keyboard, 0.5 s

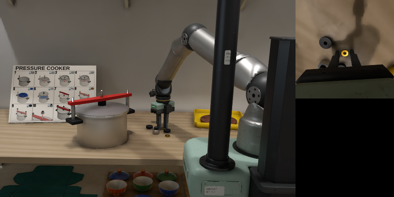R 78 486 1465, 0 100 0, 77 0 64, 31. Base. Camera 498, 0 23 97, 100 -2 0

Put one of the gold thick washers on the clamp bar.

> a1 r32 s1 x19
